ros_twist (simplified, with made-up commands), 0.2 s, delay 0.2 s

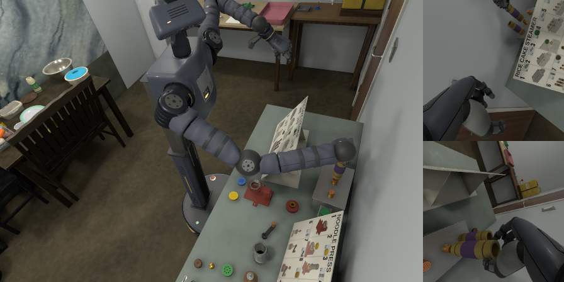R 697 -86 1098, 41 10 -91, -23 97 0, 21, tips 15 22 124, 15 71 125, 7 45 63, -10 43 56, -22 42 50. L 400 400 1240, 22 36 -91, -85 53 0, 32, tips 15 -15 124, 15 -79 126, 6 -43 74, -10 -41 66, -22 -39 59. Base. Camera 489 -782 1963, -31 60 -74, 94 29 -15

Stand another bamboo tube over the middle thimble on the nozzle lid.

right_twist: {linear: {x: 0.000, y: 0.000, z: 0.000}, angular: {x: 0.00, y: 0.00, z: 0.00}}
right_gripper: {position: 0.006}
right_thumb: {thumb_x: 0.000, thumb_y: 0.000, thumb_z: 0.000}
right_index: {index_x: 0.000, index_y: 0.000, index_z: 0.000}
right_middle: {middle_x: 0.000, middle_y: 0.000, middle_z: 0.000}
right_ring: {ring_x: 0.000, ring_y: 0.000, ring_z: 0.000}
right_little: {little_x: 0.000, little_y: 0.000, little_z: 0.000}
left_twist: {linear: {x: 0.000, y: 0.000, z: 0.000}, angular: {x: 0.00, y: 0.00, z: 0.00}}
left_gripper: {position: 0.031}
left_thumb: {thumb_x: 0.000, thumb_y: 0.000, thumb_z: 0.000}
left_index: {index_x: 0.000, index_y: 0.000, index_z: 0.000}
left_middle: {middle_x: 0.000, middle_y: 0.000, middle_z: 0.000}
left_ring: {ring_x: 0.000, ring_y: 0.000, ring_z: 0.000}
left_little: {little_x: 0.000, little_y: 0.000, little_z: 0.000}
cmd_vel: {linear: {x: 0.000, y: 0.000}, angular: {z: 0.00}}
